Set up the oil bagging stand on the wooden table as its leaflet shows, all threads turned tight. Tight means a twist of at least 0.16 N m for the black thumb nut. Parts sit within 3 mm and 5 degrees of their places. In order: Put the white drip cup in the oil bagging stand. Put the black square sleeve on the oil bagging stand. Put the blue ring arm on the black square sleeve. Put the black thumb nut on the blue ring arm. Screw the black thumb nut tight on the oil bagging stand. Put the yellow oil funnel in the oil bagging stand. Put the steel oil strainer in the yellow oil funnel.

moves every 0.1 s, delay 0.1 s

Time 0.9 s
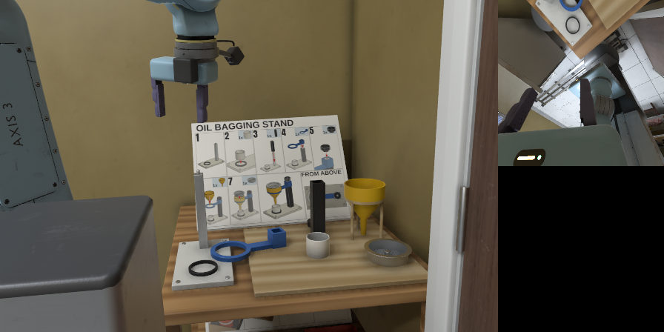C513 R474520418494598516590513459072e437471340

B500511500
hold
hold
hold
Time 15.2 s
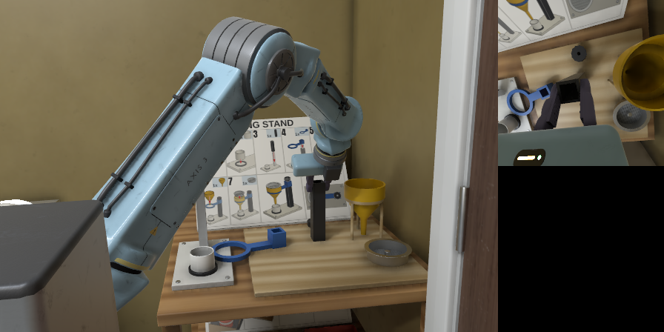C513 R536570477495585552600500509028e498498384

hold
R500490500
R500480500
R498473500
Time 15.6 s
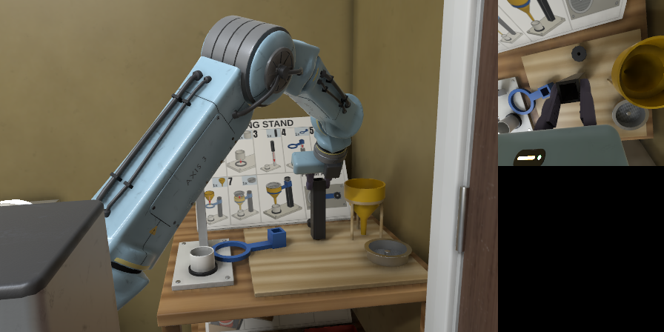C513 R536567477495585552600500509028e498498384

R495472499e492491495
R486470497e487487492
R476468496e480482490
R466468495
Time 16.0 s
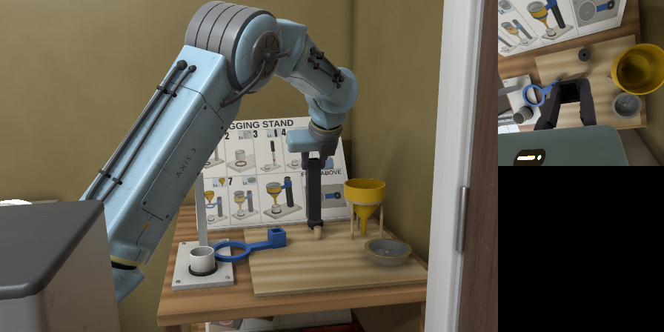C513 R532554476495585552600500509028e494494382

R461468494
R458468493
R457469493
R458470493
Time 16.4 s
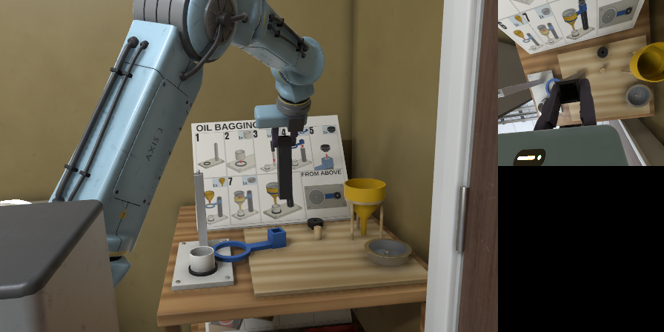C513 R515540474495585552600500509028e481484377

R459470493500499500500
R458471493
R457471493
R460474493
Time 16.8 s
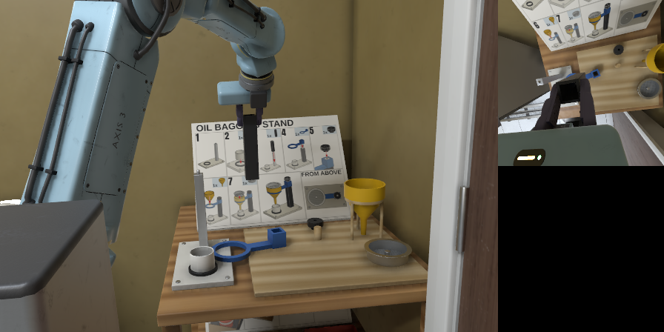C513 R494526470495585552600500510028e463476369

R464478494
R469484495
R475490496
R482497497
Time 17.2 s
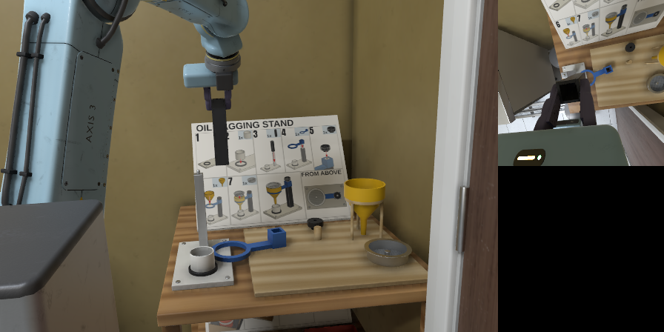C513 R481518468495585552600500510028e455473364

R490503498
R496504500
R498502500
hold
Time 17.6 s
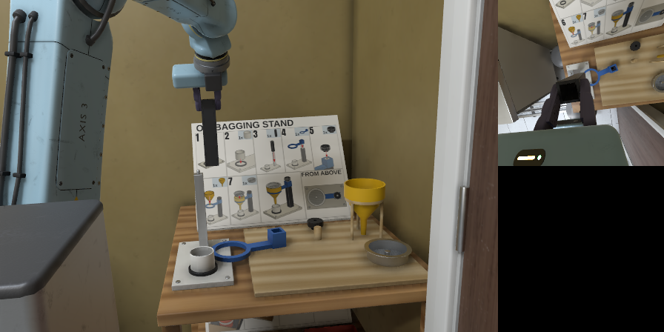C513 R478519467495585552600500510028e454473363

hold
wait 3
R494501503
R487503505
R484503506
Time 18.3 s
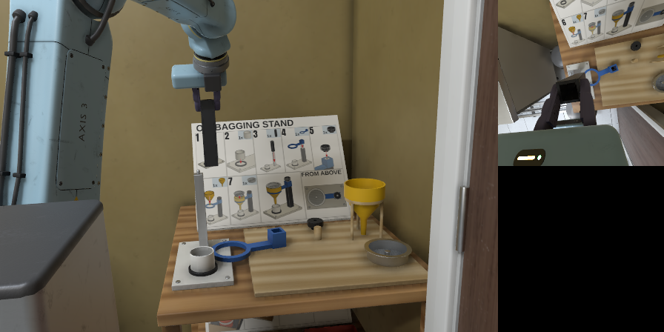C513 R476520468495585552600500510028e453473364

R485503506
R487505505
R491508504
R496509501
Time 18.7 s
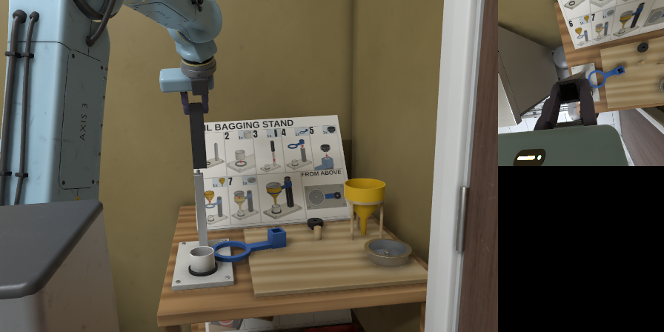C513 R470522470495585552600500510028e452473365

R499509500
R500508500
R500508500e505500500
hold
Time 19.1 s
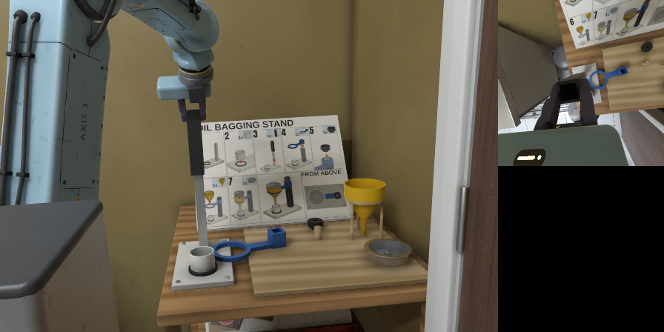C513 R469526471495585552600500510028e453473365

hold
hold
R500500500
R500501500
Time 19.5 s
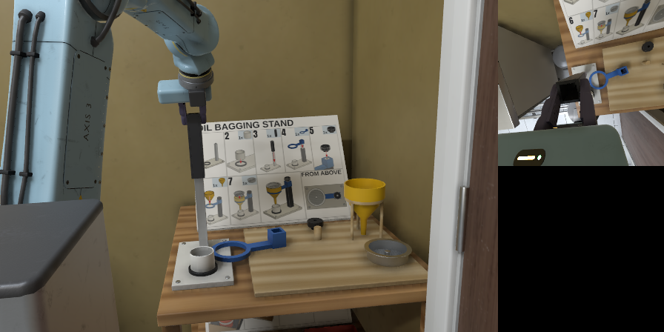C513 R469527470495585552600500510028e454473365

R500509500
R500519500
R500527500
R500530500
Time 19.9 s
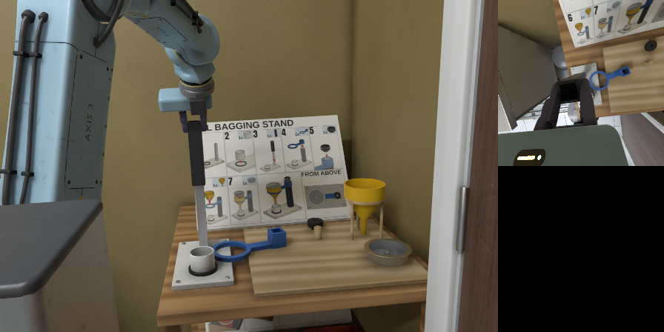C513 R469532471495585552600500510028e454473365

R500532500
R500532500
R499531499
R499531499
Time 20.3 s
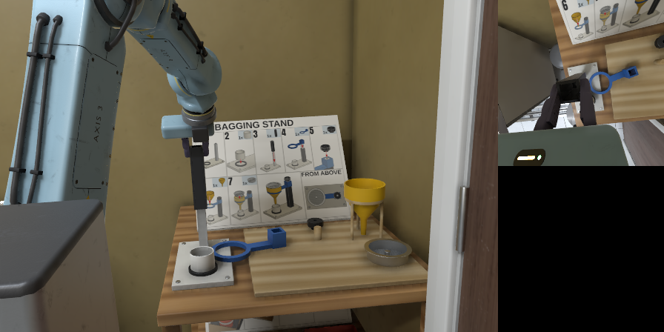C513 R469548471495585552600500510028e457475369

R499532500
R499531500
R499529500
R499525499
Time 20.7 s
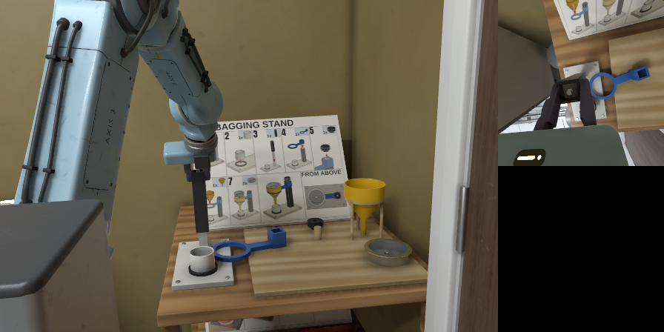C513 R469560471495585552600500510028e460476373

R499519499
R499513500
R499509500
R499506500
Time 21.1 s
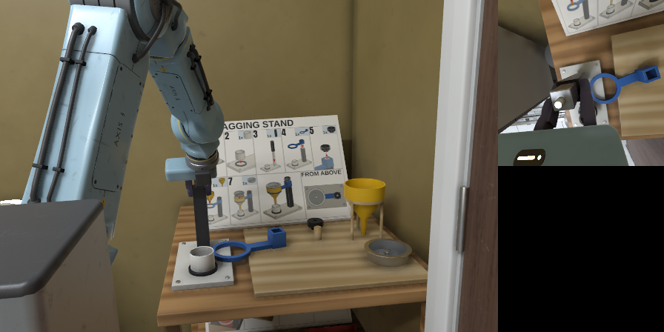C513 R470568471495585552600500510028e463478376

R499503500
hold
hold
R500500500
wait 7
R500500500500500500513
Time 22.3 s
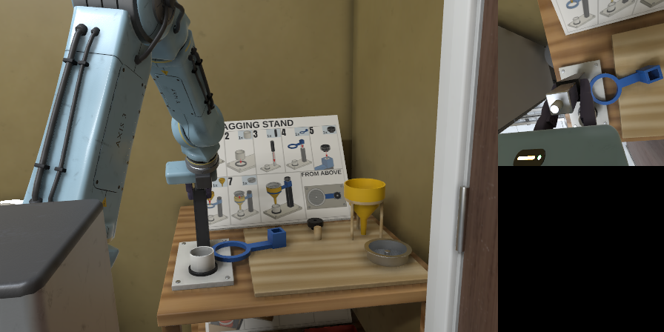C513 R470569471495585552600500510028e463478377

hold
hold
hold
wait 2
R500491498
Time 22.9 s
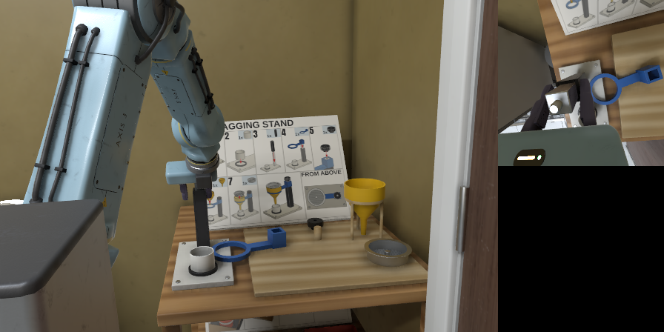C513 R470569471495585552600500510041e463478377

R501482495500499500500
R501474492
R502472492
R507473494
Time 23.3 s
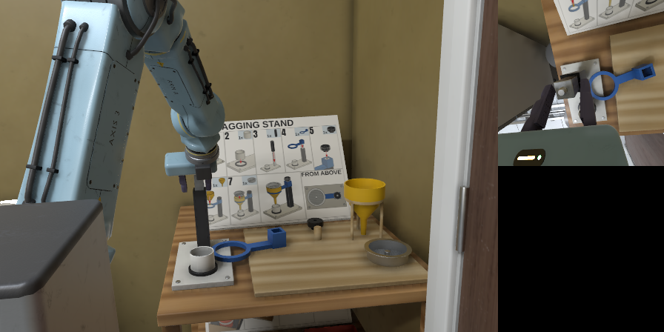C513 R470562469495585552599500511041e461476373

R515477497499499500500
R525481499499497500500
R532485500498496500500
R538494501498496500500
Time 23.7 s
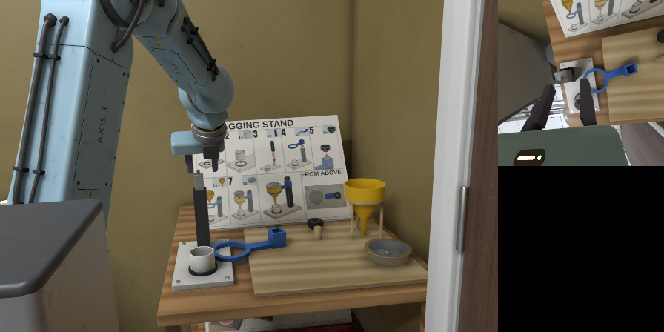C513 R478551467493586551599500514041e461475368

R540505502498496500507e528509508
R542517502498495500500e534513511
R542526502498494499500e536516513
R539534501497495499500e536518515
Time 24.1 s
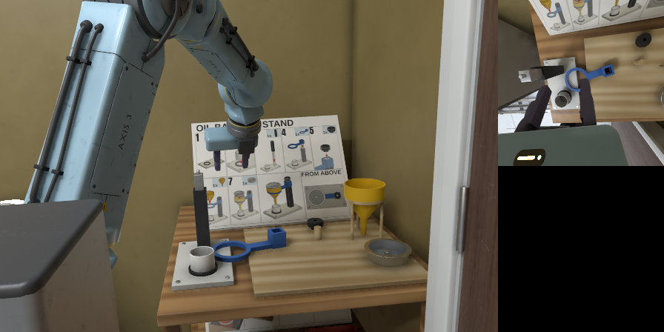C513 R493553467490587548598500519048e471479371

R534537501498495499500
R528539501498495499500
R524538501498496500500
R517532501499497500500
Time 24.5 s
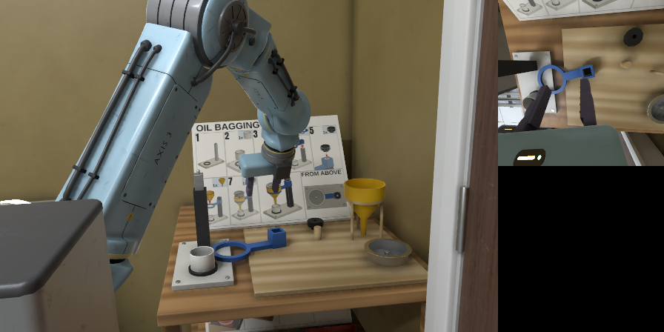C513 R508569468488589544596500527048e486487378

R513527501499497499500
R507520501
R503514502
R501507501
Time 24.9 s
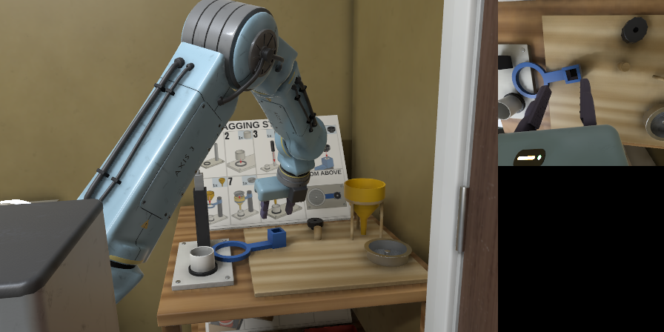C513 R514581468486590542595500531048e493493382

hold
hold
hold
hold
R498509503
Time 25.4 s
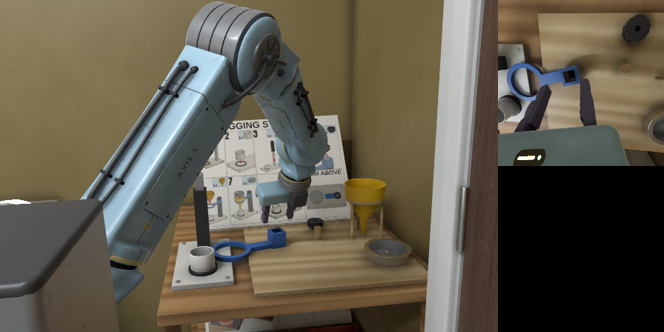C513 R514583469487590542595500531048e494494383

R497518505500499501500
R497524506e512513508
R497523505500499500500e511513508
R495519503
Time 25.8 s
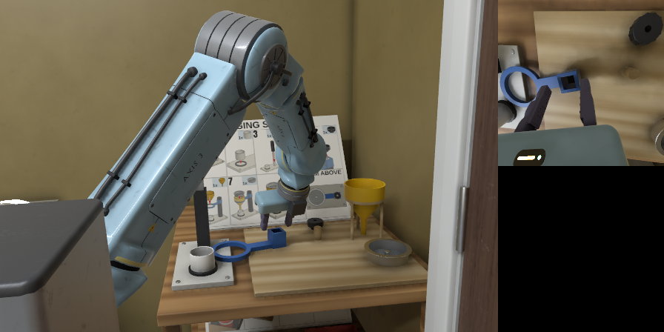C513 R513591471485590541595501532048e498499386

R495512502
R497505500
hold
R500500500
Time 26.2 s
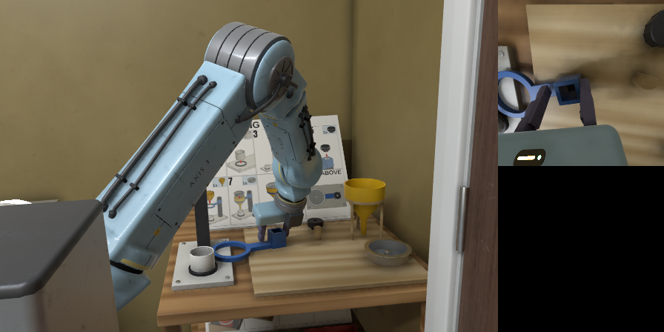C513 R512595471485590541595500533048e498500388

R500500500500500500476
hold
hold
hold
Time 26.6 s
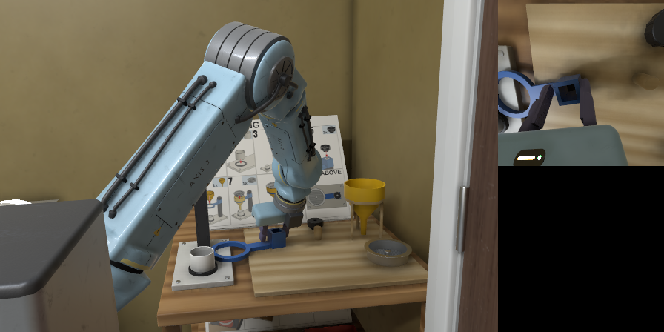C513 R512595471485590541595500532033e498500387

hold
hold
hold
hold
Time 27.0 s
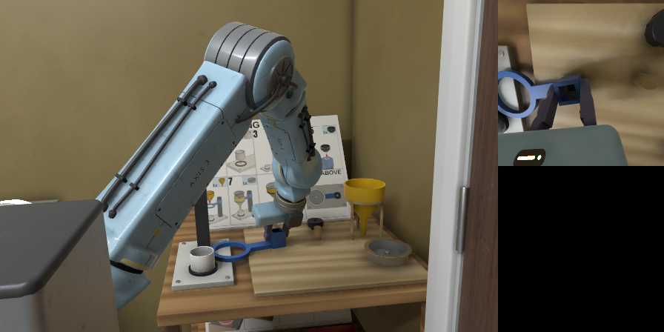C513 R512595471485590541595500533032e498500387

R501491501500499500500
R502481501500497500500
R504471501500492500500
R507466503500486500500
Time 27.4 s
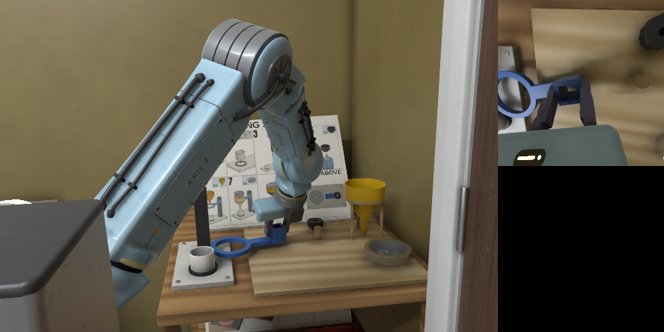C513 R512591472485590541594500535032e497499386

R507463504500482500500
R503463504500480500500
R494462504500478500500e504502498
R484461503500475500500
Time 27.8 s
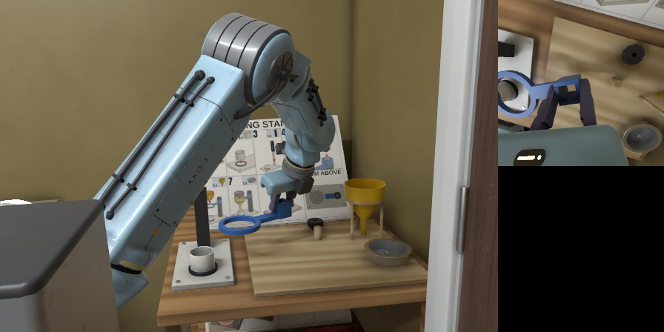C513 R514576473475590536582500557032e498498384

R474462503500474500500
R466462504500473501500
R462466503500474501500
R460468501500474500500
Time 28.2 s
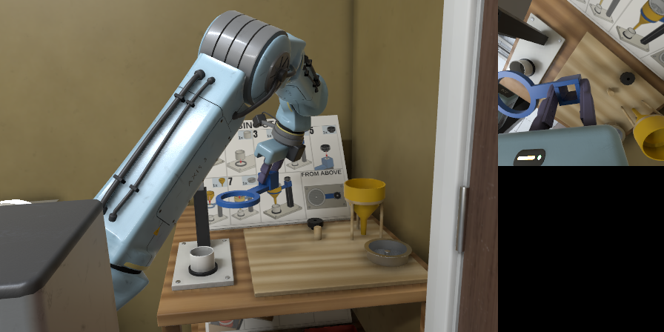C513 R502557474462590523551500586032e495497386

R457471501500474500500
R457474500500474500500e489499511
R460483498499477500500e491500510
R463490497500480500500e491499508
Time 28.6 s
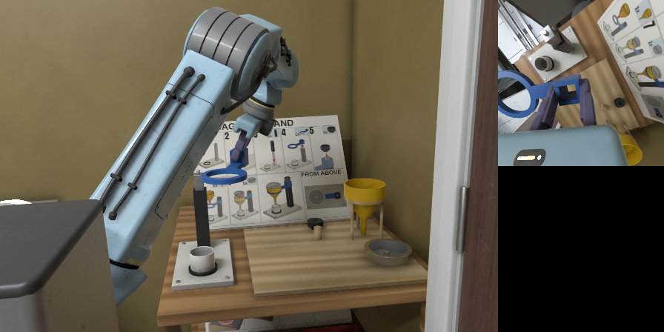C513 R486546474457590509519499598032e491496389

R469497497500484500500
R475500496500487500500
R483503497500491500500
R490505499499495500500
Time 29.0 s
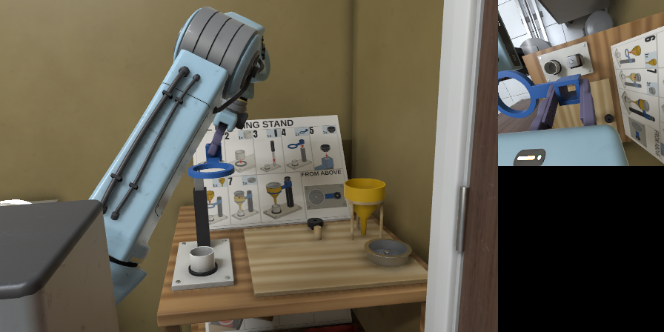C513 R472544473456590498492499600032e487495392

R496504500
R499502500
hold
hold
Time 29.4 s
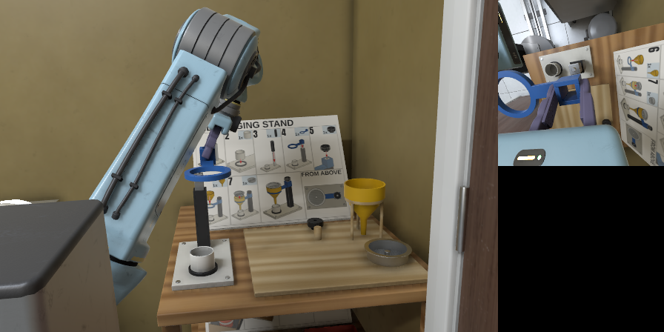C513 R470545473456590496490500599032e487495393

R500500500
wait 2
R493502500
R486504501501500500500
R485507501
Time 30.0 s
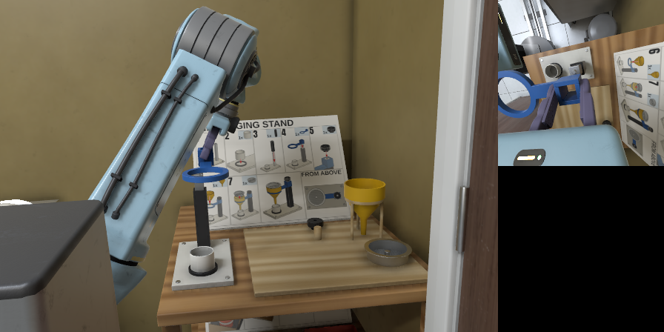C513 R468546473456590496490500599032e487495393

R489509500
R495509500
R498509500
R500509500
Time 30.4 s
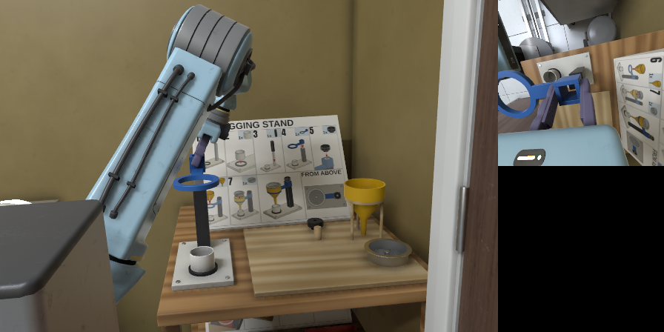C513 R464550473456590497490499599032e485494393

R500508500
R500505500
hold
hold
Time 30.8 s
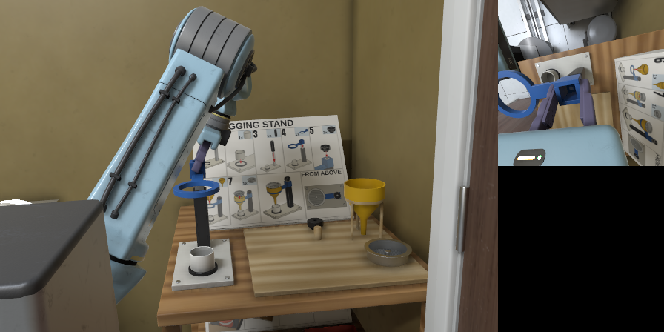C513 R464553473456590497490499599032e486495393

hold
R500507500
R500514500e506504502
R500514500e507505502
R500510500
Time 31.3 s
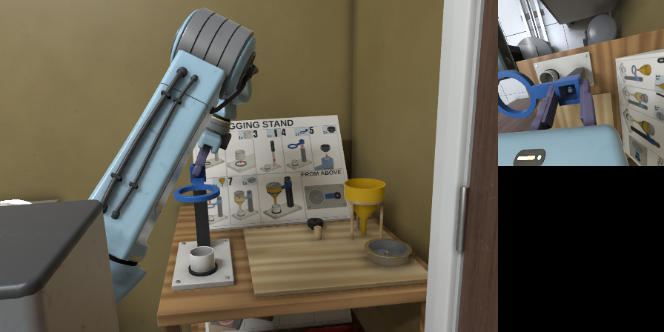C513 R464557473456590496490499599032e488496394

R500508500
R500507500
hold
hold
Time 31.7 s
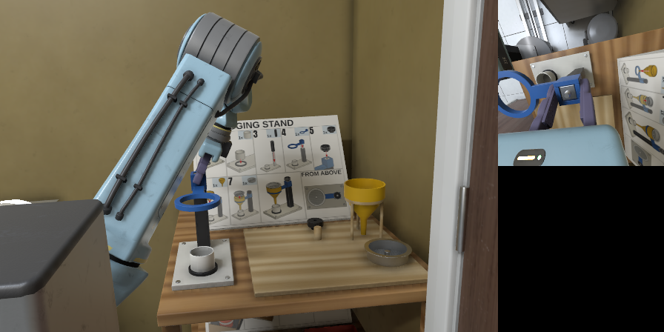C513 R464560473456590497490499599032e488497394

hold
R500501500500500500513
hold
hold
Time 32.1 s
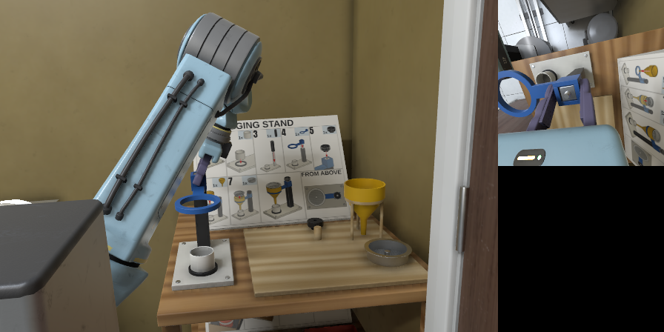C513 R464560473456590497490499599045e488497394

hold
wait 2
R502491501
R504483503
R508480503500498499500
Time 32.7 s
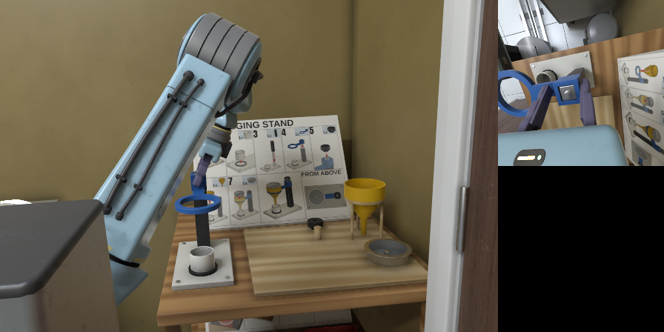C513 R465557473456590497490499599045e488496394

R511483502500494499500
R518490502500487497500
R525499504501479495500
R533509506502472494500
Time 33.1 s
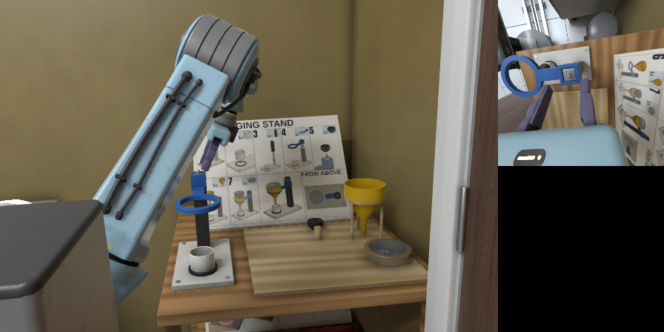C513 R471551474460591491476499597045e488499398

R539515507503465493500
R542518508504462493500
R544520508505460493508e507521518
R546521509507459493500e509519513
